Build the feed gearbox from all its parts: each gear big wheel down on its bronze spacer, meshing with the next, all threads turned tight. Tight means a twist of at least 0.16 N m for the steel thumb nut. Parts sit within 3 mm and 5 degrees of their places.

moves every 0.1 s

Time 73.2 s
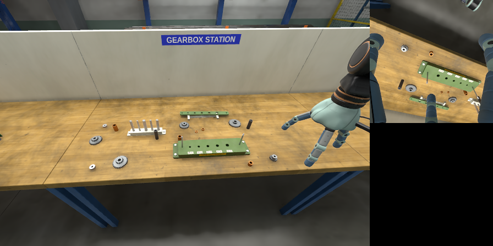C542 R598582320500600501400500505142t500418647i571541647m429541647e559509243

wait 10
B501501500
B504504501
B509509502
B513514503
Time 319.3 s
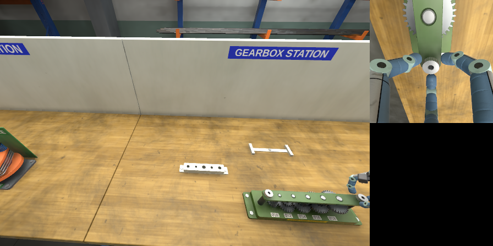C542 R655626297500600500549500587035t500475646i522512646m478513646e590521258

R500500500500448500500
R500500500500447500500
R500500500500447500500
R500500500500448500500
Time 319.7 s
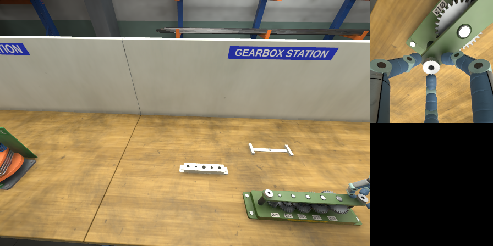C542 R655626297500600500473500596035t500475646i522512646m478513646e590521258

R500500500500448500500
R500500500500448500500
R500500500500447500500
R500500500500447500500
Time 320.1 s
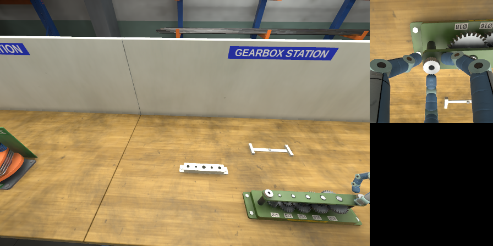C542 R655626297500600500412500548035t500475646i522512646m478513646e590521258

R500500500500448500500
R500500500500448500500
R499500500500452500500
R500500499500469500500
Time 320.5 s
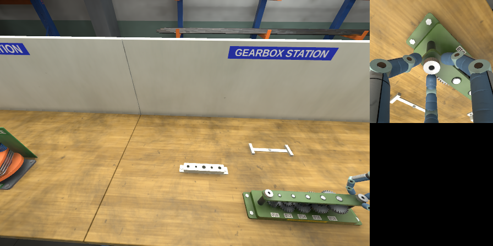C542 R655626297500600500403500475035t500475646i522512646m478513646e590521258

R500500499500489500500
R500500500
hold
Rt500504500i496498500m503498500
hold
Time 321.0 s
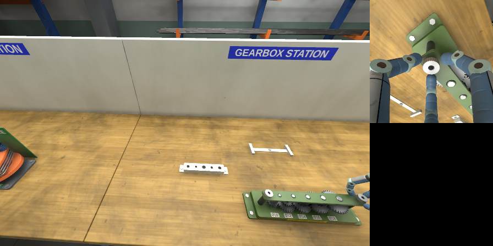C542 R655626297500600500406500465033t500476646i521512646m478512646e590521258

R500500500500501500500i496498500
R500500500500503500500t500504500i496498500m503498500
R500500500500508500500m503498500
R500500500500525500500
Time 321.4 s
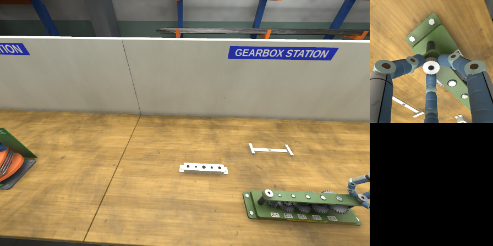C542 R655626297500600500404500471024t500480646i517510647m482510646e590521258

R500500500500543500500t500501500i497499499m501500500
R500500500500551500500t500504498i493496497m505498498
R500500500500553500500t500508496i489494494m509495495
R500500500500553500500t500509496i487493494m510494495
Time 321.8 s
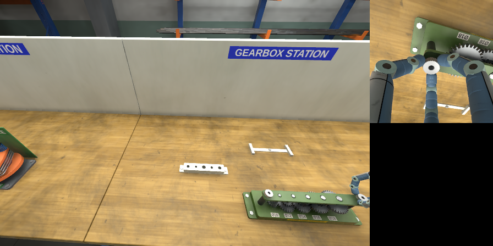C542 R655626297500600500408500540022t500481646i517509646m484510646e590521258

R500500500500552500500
R500500500500552500500i488494494
R500500500499553500500
R500500500499554500500
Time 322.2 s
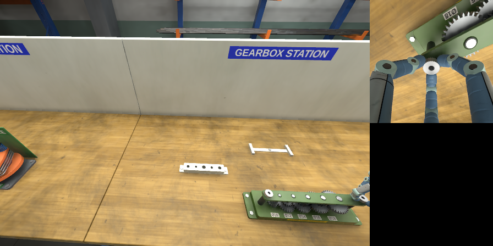C542 R655627297500600500463500593021t500481646i516509646m484509645e590521258

R500500500500552500500
R500500500500552500500
R500500500500553500500
R500500500500553500500
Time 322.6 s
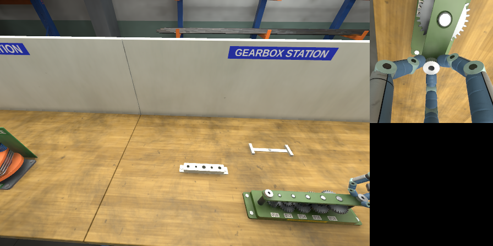C542 R655627297500600500540500592021t500481646i516509646m484509645e590521258

R500500500500552500500
R500500500500552500500
R500500500499552500500
R500500500499553500500
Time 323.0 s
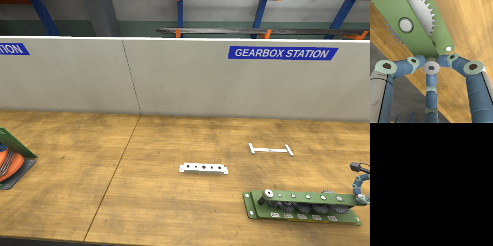C542 R655627297500600500593500537021t500481646i516509646m484509645e590521258

R500500500500553500500
R500500500500552499500
R500500500500552499500
R500500500500552500500
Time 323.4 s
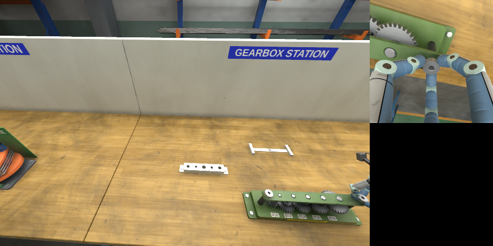C542 R655627297500600500592500461021t500481646i516509646m484509645e590521258

R500500500500553500500
R500500500499553500500
R500500500500553500500
R500500500500552500500
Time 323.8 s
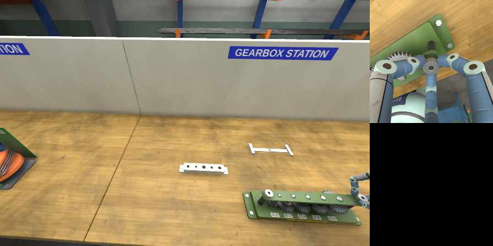C542 R655627297500600500537500407021t500481646i516509646m484509645e590521258

R500499500500553500500
R500500500499553500500
R499500500499552500500
R499500500500551499500
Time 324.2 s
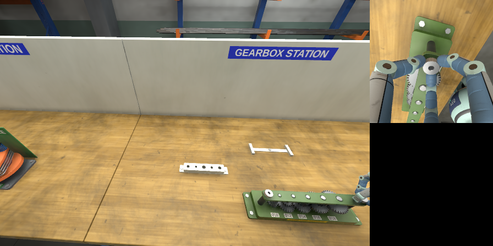C542 R655627297500600500460500408021t500481646i516509646m484509645e590521258

R500500500500549499500
R500500500500531500500
hold
Rt500506497i491494495m507495496
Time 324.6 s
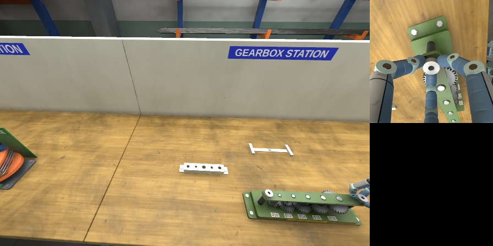C542 R655627297500600500423500436021t500481646i516509646m484509645e590521258

R500500500500500500500t500505498i493495496m505496498
Rt500504498i494496497m504497498
Rt500502499i498499499m501499499
R500500500500499500500t500499500i500501500m499501500
R500500500500497500500t500497500i502502500m498502500
R500500500500492500500t500496500i503502500m497502500
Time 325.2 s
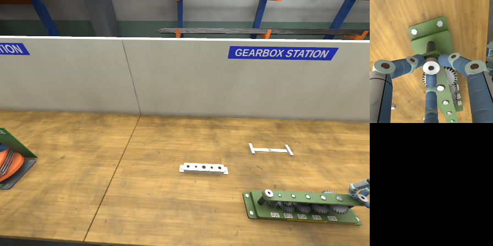C542 R655627297500600500425500434026t500479646i518511646m482511646e590521258

R500500500500474500500
R500500500500457500500t500498500i503502500
R500500500500449500500t500498500i503501500m498501500
R500500500500448500500m498501501
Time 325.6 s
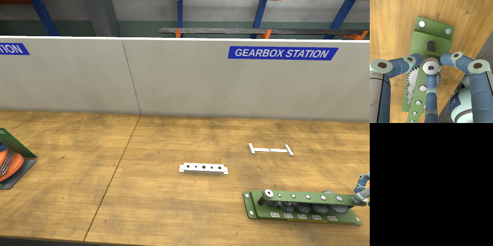C542 R655627297500600500478500402032t500476646i521512646m479512646e590521258

R500500500500448500500
R500500500500447501500t500499501
R500500500500447501500
R500500500501448500500
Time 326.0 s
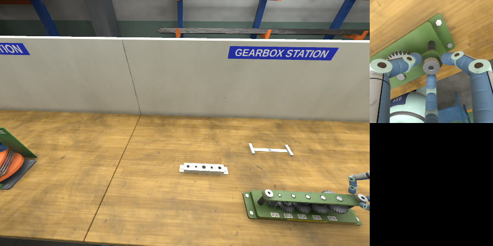C542 R655627297500600500554500416035t500474647i522512646m478513647e590521258

R500500500501448500500
R500500500500448500500
R500500500500448500500
R500500500500447500500
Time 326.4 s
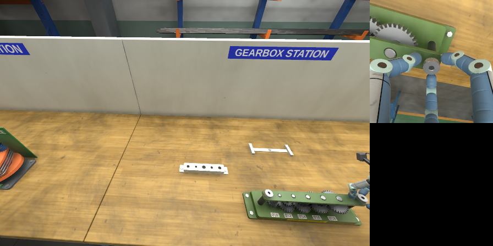C542 R655627297500600500598500479035t500474647i522512646m478513647e590521258

R500500500500447500500
R500500500500448501500
R500500500500448501500
R500500500500448500500
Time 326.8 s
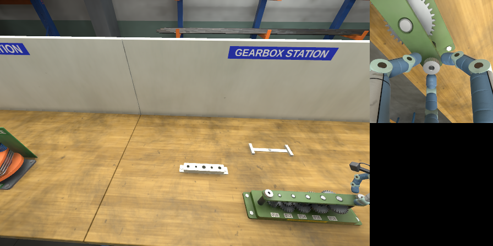C542 R655627297500600500584500554035t500474647i522512646m478513647e590521258

R500500500500447500500
R500500500500447500500
R500500500500448500500
R500500500500447501500
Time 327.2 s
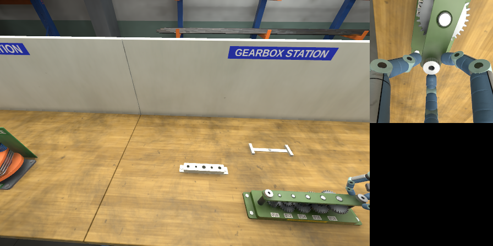C542 R655627297500600500522500598035t500474647i522512646m478513647e590521258

R500500500500447501500
R500500500501447500500
R500500500501447500500
R500500500500448500500
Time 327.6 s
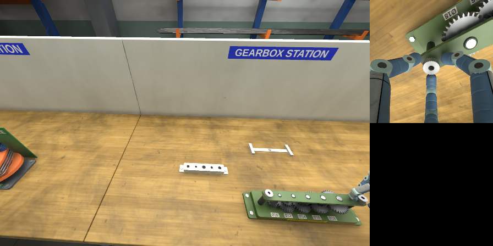C542 R655627297500600500446500584035t500474647i522512646m478513647e590521258

R500500500500449500500
R500500500500447500500
R500500500500448500500
R500500500500448500500
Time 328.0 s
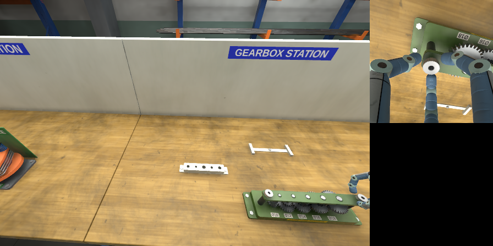C542 R655627297500600500402500522035t500474647i522512646m478513647e590521258

R500500500500447500500
R500500500500450500500
R500500500500469500500
hold
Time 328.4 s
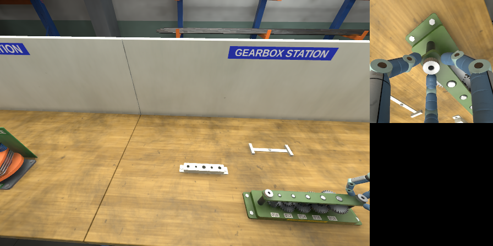C542 R655627297500600500406500465035t500474647i522512646m478513647e590521258

hold
hold
Rt500506500i496498500m504498500
R500500500500501500500
R500500500500503500500t500506500m504498500
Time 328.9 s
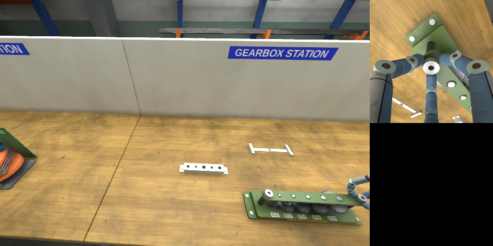C542 R655627297500600500406500466027t500479647i519511646m481511647e590521258

R500500500500508500500i496498500m504498500
R500500500500525500500t500503499i498499499m502498499
R500500500500543500500t500506497i494497497m506496497
R500500500500551500500t500509496i490495495m510494495
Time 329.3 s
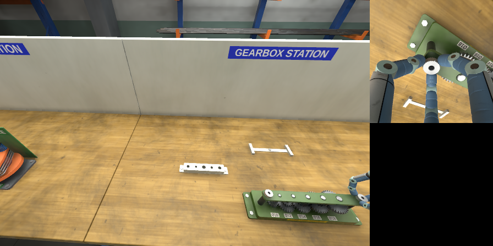C542 R655627297500600500401500511022t500481647i517510646m483510646e590521258

R500500500500552500500t500510496i489494495m510494495
R500499500500552500500t500509496i490494495
R500499500500552500500m509494495
R500499500500553500500
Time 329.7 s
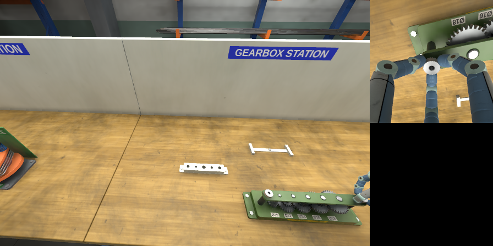C542 R655627297500600500437500578021t500482646i517509646m484510646e590521258

R499499500500553500500
R499499500499553500500
R500499500499552500500
R500499500500552500500
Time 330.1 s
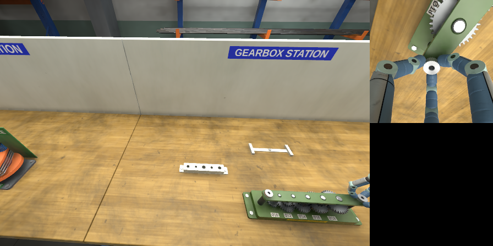C542 R655627297500600500510500599021t500482646i517509646m484510646e590521258

R500499500500553499500
R500499500500553500500
R500499500500552500500
R500499500500553500500
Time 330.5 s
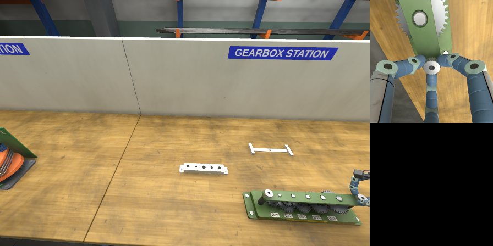C542 R655627297500600500578500563021t500482646i517509646m484510646e590521258

R500499500500553500500
R500499500500552500500
R500499500499552500500
R500499500499552499500
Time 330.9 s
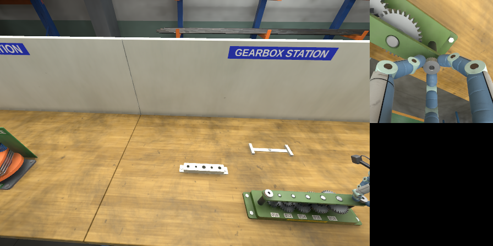C542 R655627297500600500599500489021t500482646i517509645m484510646e590521258

R500499500500553499500
R500499500500552500500
R500499500500553500500
R500499500500553500500
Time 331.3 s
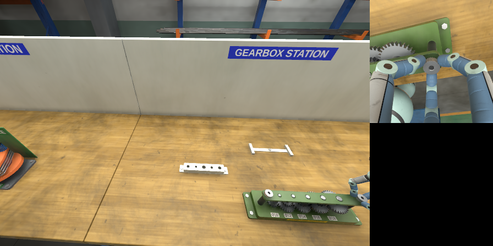C542 R654627297500600500563500422021t500482646i517509645m484510646e590521258

R500499500500553499500m508493495
R500499500499552500500
R500499500500552500500
R500499500500553500500
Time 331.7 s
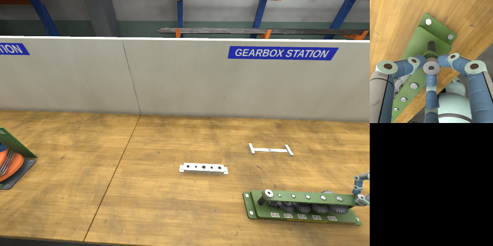C542 R655627297500600501489501401021t500482646i517509645m484509646e590521258

R500499500500553500500
R500499500499553500500
R500499500499548500500
R500499500500531500500
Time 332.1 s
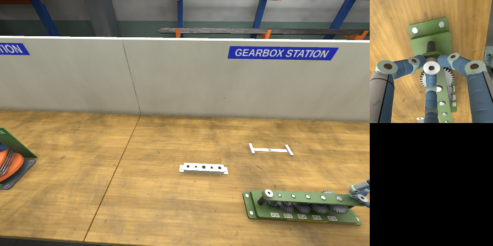C542 R655627297500600500426500433021t500482646i517510645m484509646e590521258

R500499500500511500500
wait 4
R500498500
hold
hold
Rt500507497i493495497m507495497
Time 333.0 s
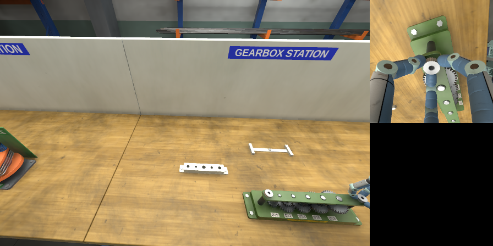C542 R655627297500600500423500436021t500482646i517510645m484509646e590521258

R500498500500499500500t500502499i498498499m502498499
R500498500500497500500t500499500i501501500m499501500
R500498500500492500500t500497500i503502500m497501500
R500499500500475500500t500496500i504502500m496502500
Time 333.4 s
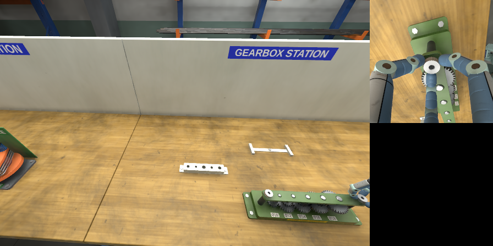C542 R655626297500600500431500428026t500479646i519511646m482510646e590521258

R499500499500457500500t500496500
R499501499500449500500t500496500i501501500
R500500500501447500500i501500500m499501500
R500500500501448500500i501500500m499501500
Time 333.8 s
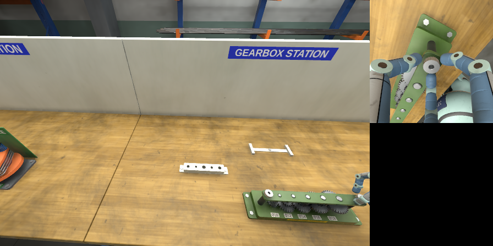C542 R655627297500600500499500400033t500475647i521512646m479512646e590521258

R500500500500447500500
R500500500500448500500
R500500500500448501500i501501500
R500500500500448501500
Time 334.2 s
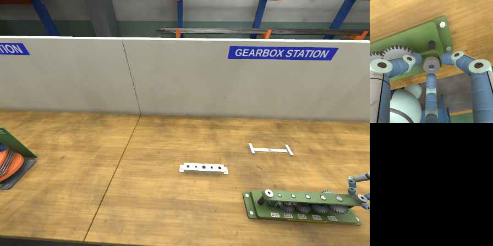C542 R655627297500600500570500428034t500475647i522512646m478513646e590521258

R500500500500447500500
R500500500500448500500
R500500500500448500500
R500500500501448500500
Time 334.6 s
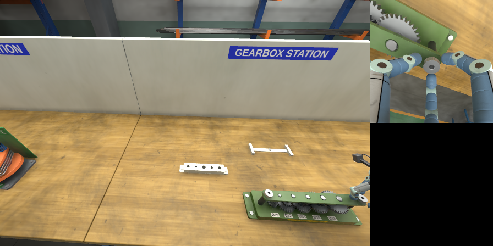C542 R655627297500600500599500489035t500475647i522513646m478513646e590521258

R500500500501448501500
R500500500500447501500
R500500500500448500500
R500500500500447500500
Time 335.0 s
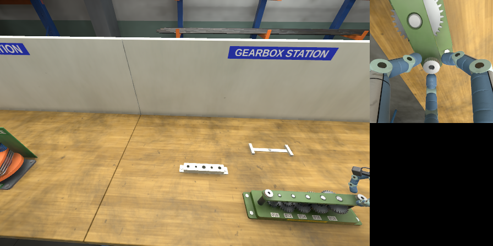C542 R654627297500600500572500570035t500475647i522513646m478513646e590521258

R500500500500448500500
R500500500500448500500
R500500500500448500500
R500500500500447500500
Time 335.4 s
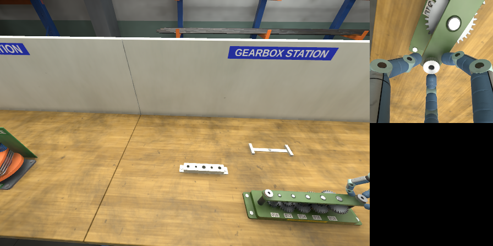C542 R655627297500600500501500600035t500475647i522513646m478513646e590521258

R500500500500447500500
R500500500500448500500
R500500500500448501500
R500500500500447501500
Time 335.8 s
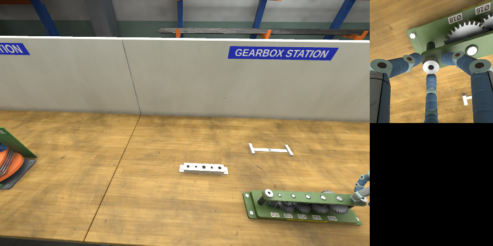C542 R655627297500600500430500572035t500475647i522513646m478513646e590521258

R501500500501448500500
R500500500501447500500
R500500500500448500500
R500500500500448500500
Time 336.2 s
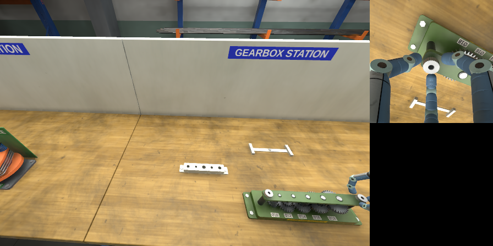C542 R655627297500600500400500501035t500475647i522513646m478513646e590521258

R500500500500452500500
R500500500500470500500
R500500500500489500500
hold
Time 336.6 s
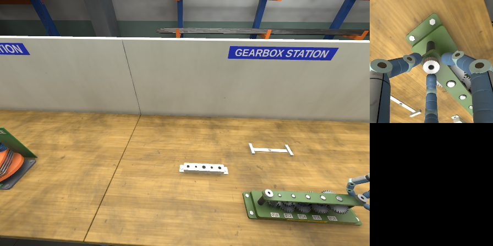C542 R655627297500600500406500465035t500475647i522513646m478513646e590521258

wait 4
R500501500
hold
hold
hold
Rt500505500i497498500m504498500
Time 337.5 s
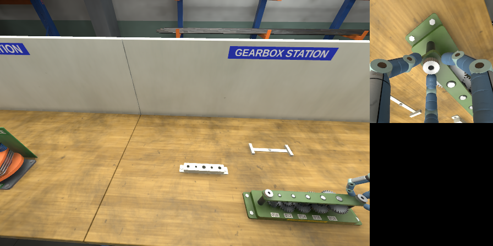C542 R655627297500600500406500465035t500475647i522513646m478513646e590521258

R500500500500501500500
R500500500500503500500t500505500
R500500500500508500500t500504500i497498500m504498500
R500500500500525500500i497498500
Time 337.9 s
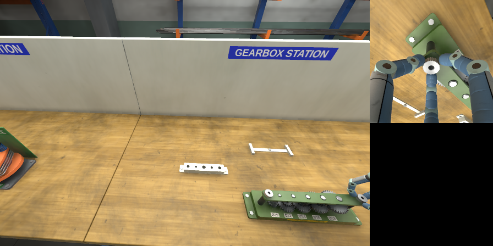C542 R655627297500600500403500475025t500480647i519511646m483511646e590521258

R500500500500543500500t500499500i497498500
R500500500500551500500t500503499i499500500
R500500500500552500500t500507497i495497498m506495497
R500500500500552500500t500511495i490495495m510492494
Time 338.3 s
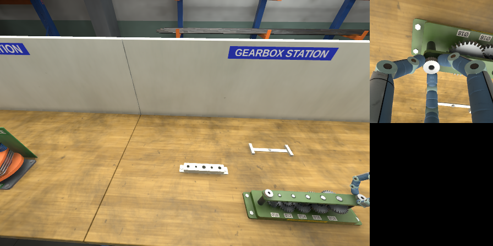C542 R655627297500600500408500538023t500481647i518510646m484511647e590521258

R500500500499553500500t500511495i489494494m511491493
R500500500499552500500t500510496i490495495
R500500500500552500500m510491494
R500499500500553500500
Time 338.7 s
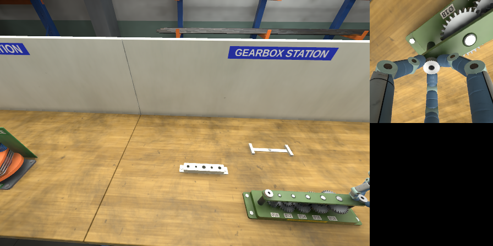C542 R655627297500600500472500596021t500482646i517509645m485510646e590521258

R500499500500553500500
R500500500500552500500
R500499500500553500500
R500499500499553500500
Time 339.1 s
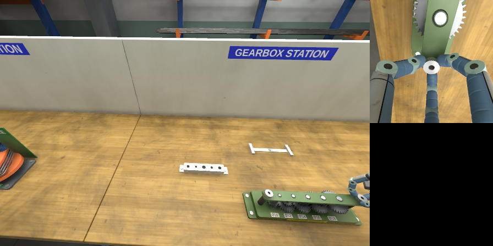C542 R655627297500600500548500588021t500482646i517509645m485510646e590521258

R500499500499553500500
R500499500500553499500
R500499500500552499500
R500499500500552500500
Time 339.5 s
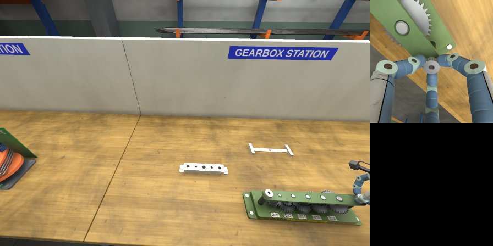C542 R655627297500600500596500528021t500482646i517509645m485510646e590521258

R500499500500552500500m509490495
R500499500500553500500
R500499500500552500500
R500499500500552500500
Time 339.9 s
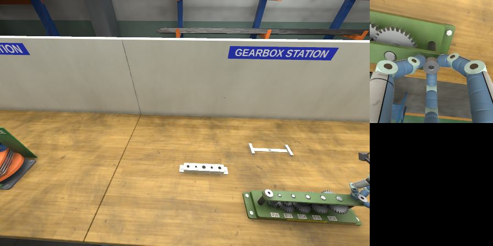C542 R655627297500600500588500453021t500481647i516509645m484510646e590521258

R500499500500553499500
R500499500499553499500
R500499500499553500500
R500499500500552500500
